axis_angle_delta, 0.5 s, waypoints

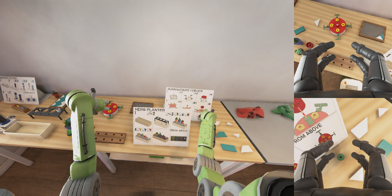R 620 -549 68, 44 -47 -76, -73 -69 0, 44, tips 18 -30 147, 18 30 146, -18 30 147, -18 -30 147. L 569 257 329, 64 8 -77, 13 -99 0, 39, tips 18 27 147, 18 -28 147, -18 -28 147, -18 27 146. Base. Camera 118 -5 776, 76 -4 -65, -5 -100 0

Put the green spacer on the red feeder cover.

right position: 0.4 0.8 -3.5; rotation: -0.96 -0.28 -0.02 0.1; gripper: 4.3; thumb: 0.0 0.0 0.0; index: 0.0 0.0 0.0; middle: 0.0 0.0 0.0; ring: 0.0 0.0 0.0
left position: 0.0 0.0 0.0; gripper: 3.9; index: 0.0 -0.1 0.0; middle: 0.0 -0.1 0.1; ring: 0.0 0.1 0.0
base: 0.0 0.0 0.0
